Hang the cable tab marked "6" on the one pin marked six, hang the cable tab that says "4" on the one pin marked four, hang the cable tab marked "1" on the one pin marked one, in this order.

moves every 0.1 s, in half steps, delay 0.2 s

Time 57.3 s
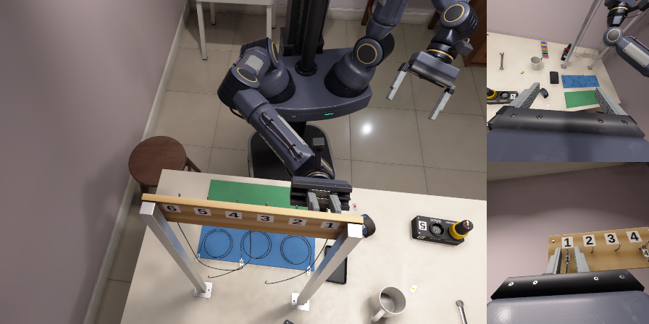C560 R531637304492428431401500511024e492678409 L601679391457560432410474534110e618637509

hold
R500500508
R501500514
R501502524
R504504534500500500503
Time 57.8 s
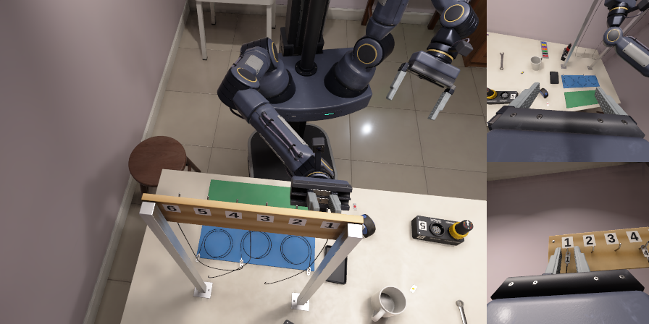C560 R531637304492428431401500511024e491677410 L601679391457560432410474534110e618637509

R504506544502500500500
R502510550506500500504
R505516552512500499500
R505520552518500497500
R505524552526500497500
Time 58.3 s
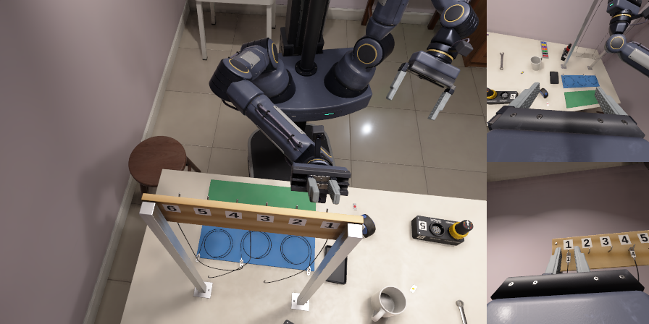C560 R532640315492431428401500511027e484671416 L601679391457560432410474534110e618637509

R504530550530502497500
R506530548530502497500
R504530546532500496500
R504526540528500499500
R504520534522500499500
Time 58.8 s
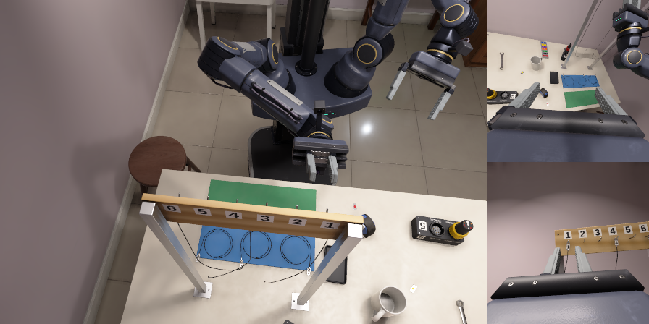C560 R534648328490451413401500511028e478661427 L601679391457560432410474534110e618637509

R501514522514500497500
R501508514508500498500
R500504508504500500500
hold
hold
